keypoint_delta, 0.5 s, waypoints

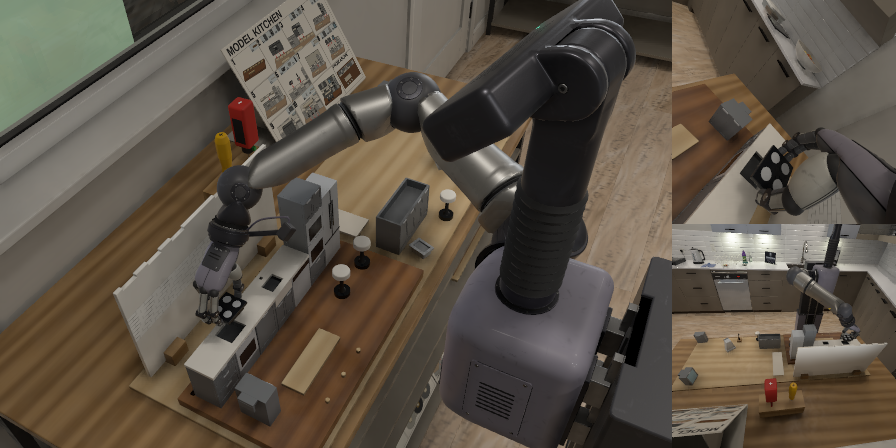R -211 822 669, 1 100 1, -52 1 -85, 45, tips 13 10 104, 20 67 105, 5 68 105, -8 36 47. Base. Camera 993, -3 69 72, 100 4 0

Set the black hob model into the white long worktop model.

R500517488491499488510499511t501515498i499492499m500493498r500500500 B500500500
